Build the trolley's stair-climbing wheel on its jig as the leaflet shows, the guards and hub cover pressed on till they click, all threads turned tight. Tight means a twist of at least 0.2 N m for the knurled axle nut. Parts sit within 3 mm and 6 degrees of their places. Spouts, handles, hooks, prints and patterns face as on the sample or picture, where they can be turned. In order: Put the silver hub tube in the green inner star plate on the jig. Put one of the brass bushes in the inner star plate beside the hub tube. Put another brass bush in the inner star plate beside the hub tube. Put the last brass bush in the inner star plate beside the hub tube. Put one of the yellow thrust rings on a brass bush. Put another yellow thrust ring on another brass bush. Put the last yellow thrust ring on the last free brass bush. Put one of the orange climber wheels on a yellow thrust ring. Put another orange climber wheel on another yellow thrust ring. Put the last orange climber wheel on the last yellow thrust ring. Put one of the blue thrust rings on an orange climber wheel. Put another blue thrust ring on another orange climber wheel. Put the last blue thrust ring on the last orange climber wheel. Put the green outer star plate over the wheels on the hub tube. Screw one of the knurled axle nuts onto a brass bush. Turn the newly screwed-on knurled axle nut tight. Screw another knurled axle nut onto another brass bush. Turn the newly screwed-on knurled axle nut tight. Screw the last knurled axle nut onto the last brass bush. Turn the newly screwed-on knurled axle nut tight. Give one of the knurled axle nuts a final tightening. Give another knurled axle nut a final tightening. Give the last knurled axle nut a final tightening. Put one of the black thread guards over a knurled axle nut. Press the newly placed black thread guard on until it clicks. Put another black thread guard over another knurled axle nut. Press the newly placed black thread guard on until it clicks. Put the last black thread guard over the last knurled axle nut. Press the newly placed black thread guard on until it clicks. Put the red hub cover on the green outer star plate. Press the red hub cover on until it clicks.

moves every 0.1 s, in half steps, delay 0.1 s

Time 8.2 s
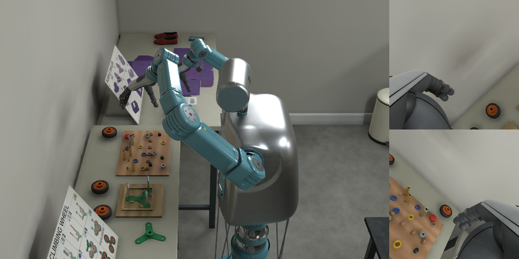C535 R483792744500600500400500500096t515488623i524605624m506606625e554790773 L453751648500600500600500499096t515512623i521394624m504394625e493723579

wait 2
Ri501500500
Ri502500500m501500500
Rm502500500
Rm502500500
hold
Ri501500500
hold
Ri501498501
R490506497500496500500t500505501i500491501m500494500 L500500484
R475516492500490500500t500511501i500486501m500488500 L498498456
R460526486500486500500t500512501i500488500m500488500 L497496428
R450532483500484500500t500513500i500490499m500488500 L497496410
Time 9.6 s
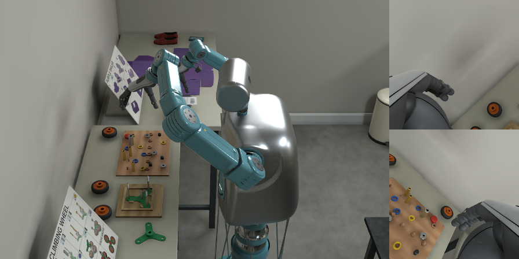C535 R479794743500600500400500496085t515495624i524594626m506598625e553788774 L453751642500600500600500499096t515512623i521394624m504394625e493724571

R442536481500484500500t500512500i500489500m500488500 L497496400
R438540480500484500500t500512500i500488500m500488500 L496494396e520514410
R436542478500484502500t500513500i500487500m500488500 L496494394e524516413
R436542478500484502500t500511500i500488500m500488500 L498496394e526520417
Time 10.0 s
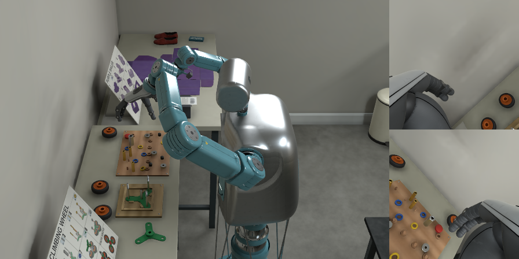C535 R468801739501600500401501485061t515508624i524582625m506585625e549783775 L452750624500600500600500499096t515512623i521394624m504394625e495727556

R436542478500486502500t500510500i500495500m500488500 L498498396e529524421
R434544478498486502500t500508500i500495500m500495500 L498498396
R434544480498484502500t500502500m500495500 L496496394
R436544480500484500500t500503500 L496498394
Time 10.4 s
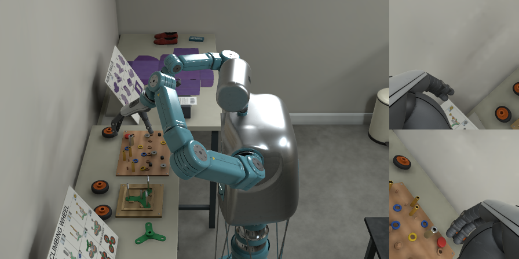C535 R453811734500600500404500473035t515521624i524572625m506572625e538769774 L451749598500600500600500499096t515512623i521394624m504394625e503734535

R436544478500484500500t500505499i500497500m500496499 L496498394
R436546478500484502500t501518496i499491498m500491497 L496500394
R442544481500484502500t500504499i500498499m500498499e435480476 L496502398e540530452
R448542483498484502500t500496501i500503500m500503501 L497504404e538526458
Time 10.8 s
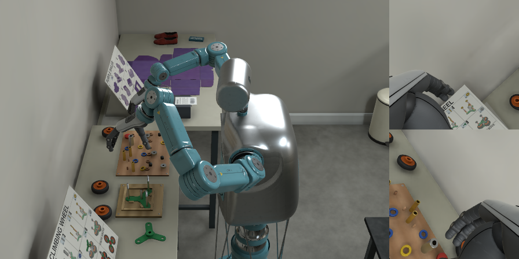C535 R441820731501600500407501463025t515527624i524567625m506567624e527761770 L450749578500600500600500499096t515512623i521394624m504394625e508740526

R458538486498486502500 L498506418
R467532489500486502500i500503501 L498512434
R479522494500488500500 L498512458
R492510499 L500504482
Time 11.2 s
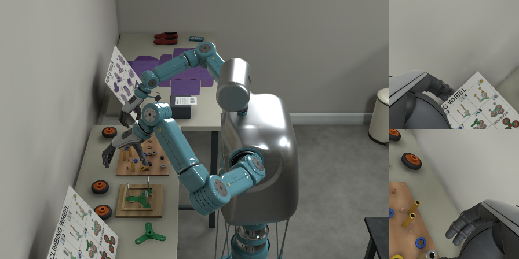C535 R431828727500600500412500452031t515524624i524570625m506570625e515760765 L450751559500600500600500499096t515512623i521394624m504394625e515747517

hold
R502500500
hold
R500514500
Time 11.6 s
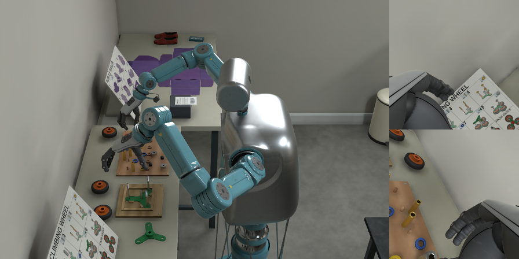C535 R430829727500600500413500450031t515524624i524570625m506570625e515760765 L450751558500600500600500499096t515512623i521394624m504394625e516747517

R500538500
R500552500e483506492
R500552500e479500488
R500544500e483498490
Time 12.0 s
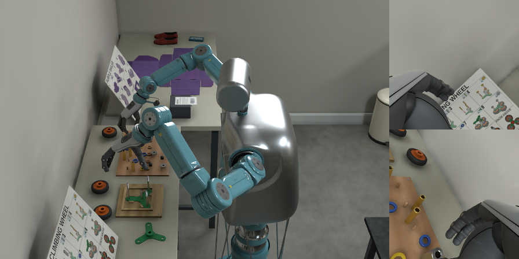C535 R430837727500600500413500451031t515524624i524570625m506570625e512761764 L450751558500600500600500499096t515512623i521394624m504394625e515747517

R500538500e485502491 L500500500
R500530500
R500524500
R500514500
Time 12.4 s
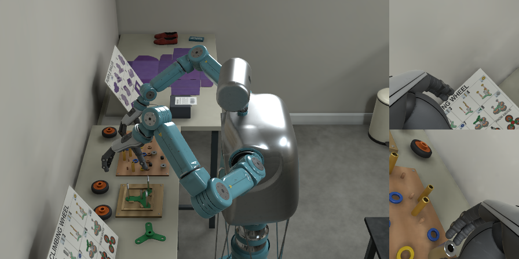C535 R430845727500600500413500451031t515524624i524570625m506570625e509762763 L450751558500600500600500499096t515512623i521394624m504394625e516747517

hold
hold
Rt500502500m500499500
Rt500506500i500495500m500495500
hold
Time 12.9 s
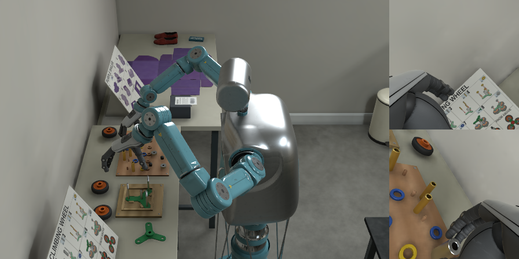C535 R430846727500600500413500451030t515524624i524569625m506570625e509763762 L450751558500600500600500499096t515512623i521394624m504394625e516747517

Rt500505500i500495500m500495500
Rt500504500i500495500m500495500
Rt500504500i500495500m500495500
Rt500502500i500495500m501500500
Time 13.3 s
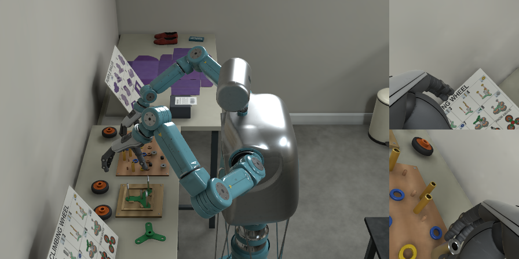C535 R430846727500600500413500451018t515530625i524563626m506564626e509763762 L450751558500600500600500499096t515512623i521394624m504394625e516747517

Rt500504499i500498499m500498499
Rt501512496i499496498m500494497
Rt501518494i499493497m499491496
Rt501514496i499494498m500493497
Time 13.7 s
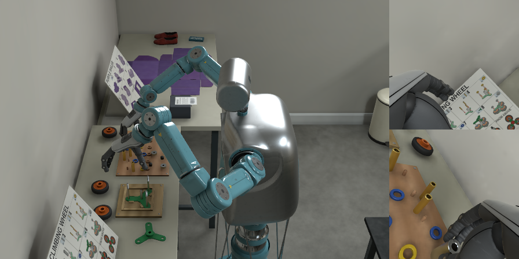C535 R430846727500600500413500451016t516532624i524562625m506563625e509763762 L450751558500600500600500499096t515512623i521394624m504394625e516747517

R500490500m500492497
R500476500
R501460490500494500500
R506446473500484500500
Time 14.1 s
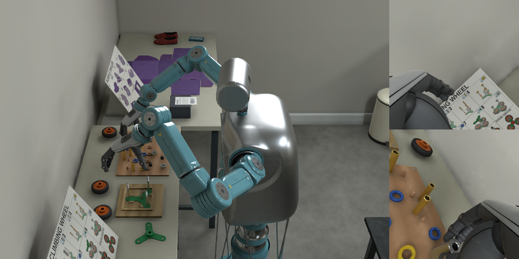C535 R430843727500600500413500450015t516532624i524561625m507563625e510761763 L450751558500600500600500499096t515512623i521394624m504394625e516747517

R511444449500476500500t501515495i499494498m499491497
R515450424500474500500t501517494i498493498m499490496
R517460408500476500500t501518494i498492498
R521470404500476500500m500489496
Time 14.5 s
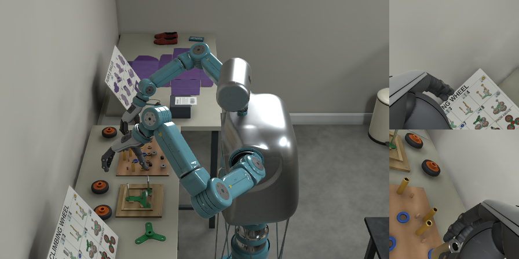C535 R433832715500600500423500436014t516533624i524561625m506563625e509757761 L450751558500600500600500499096t515512623i521394624m504394625e516747517

R521476402500476500500
R521480400500476500500i499492497
R523486399500474500500
R522488397498474500500
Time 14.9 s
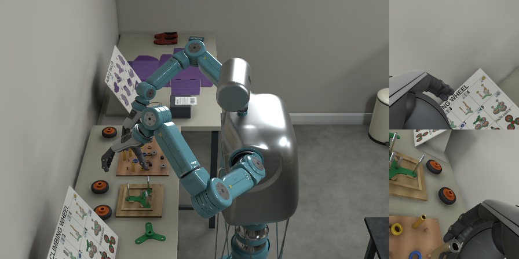C535 R437827693500600501435500424014t516533624i524560625m506563626e502751754 L450751558500600500600500499096t515512623i521394624m504394625e516747517

R522490397498476498500
R523492399500476500500
R521496400500476500500
R520498398498476500500
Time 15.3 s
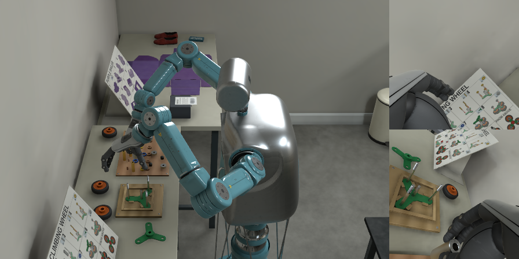C535 R441826674500600501449500414014t516533624i524560625m506563626e495749746 L450751558500600500600500499096t515512623i521394624m504394625e516747517

R521498400498476500500e457526452
R521500408500476500500e457570472 Le500502500
R514500440500484500500e471574491
R504498478
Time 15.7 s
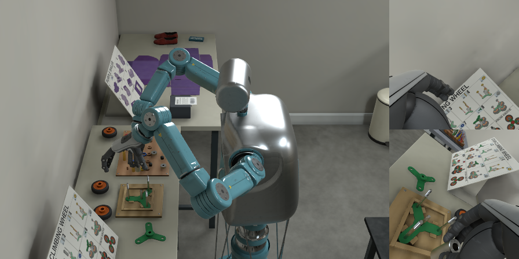C535 R446826651500600501466501406014t516533624i524560625m506563626e484759735 L450751558500600500600500499096t515512623i521394624m504394625e515747517

R502498498498500500500
hold
R500500500
R500500502
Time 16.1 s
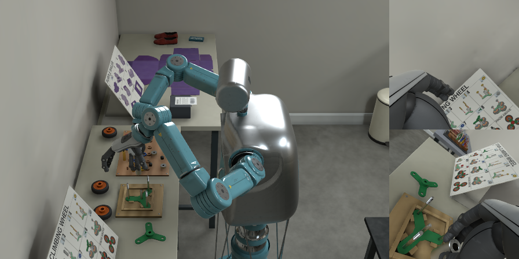C535 R447825650500600500467500406014t516533624i524560625m506563626e484760735 L450751558500600500600500499096t515512623i521394624m504394625e515747517

R501500508 B500501502
R501500514500502500500 B500503505
R504498520500504500500 B501504508
R505498528500504500500 B501506510
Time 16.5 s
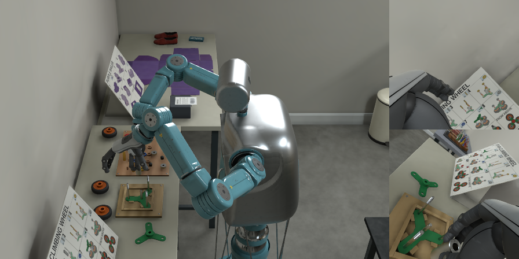C535 R447825650500600500467500406014t516533624i524560625m506563626e484760736 L451751555500600500600500501096t515512623i521394624m504394625e517747515

R503500536500504500500 B501507512
R504500542500506500500 B501508514
R507498548500508500500 B501509516
R507500552500508500500 B502511518
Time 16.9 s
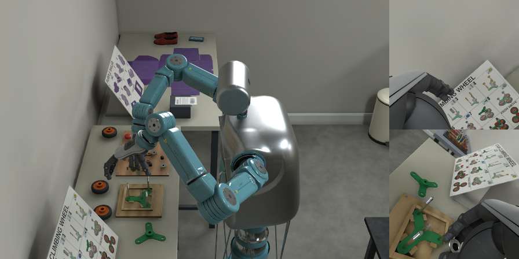C535 R447825650500600500467500406014t516533624i524560625m506563626e484759736 L454751547500600500600500505096t515512623i521394624m504394625e522747510

R507500556500508500500 B502511520
R507498558502508500500 B502512521
R510498563502508500500e541512550 B501512521
R510498563500508500500 B501513522
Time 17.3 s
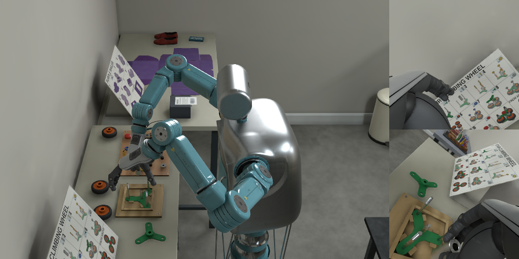C535 R447825650500600500467500405014t516533624i524560625m506563626e484761735 L459751535500600500599500511096t515512623i521394624m504394625e530747502

R508500566500510500500 B502513523
R508500564500510500500 B502513523
R508500564500508498500 B502512522
R510500563500508498500 B502512521
